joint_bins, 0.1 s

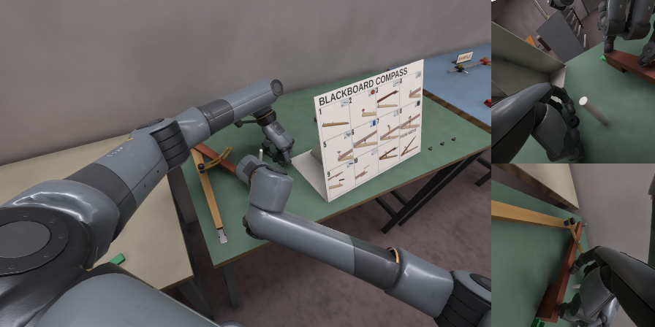R joints 50 17 -77 102 5 -64 22, 496 170 49, 53 -14 -84, 36 93 7, 36, tips 17 11 123, 27 82 124, 6 44 75, -13 40 67. L joints 58 33 -47 50 101 -83 -87, 634 155 -1, -1 -4 -100, 26 96 -4, 15, tips 17 -24 107, 26 -67 108, 6 -44 74, -13 -40 66. Torso joints 618. Base. Head 25 49. Camera 119 32 571, 60 28 -75, 42 -91 0

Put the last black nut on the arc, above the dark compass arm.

128 128 128 128 128 128 128 91 128 128 128 128 128 129 128 128 128 128 128 128 128 128 128 128 128 128 128 41 128 128 129 128 126 129 128 128 128 128 128 129 128 128 128 128 128 128
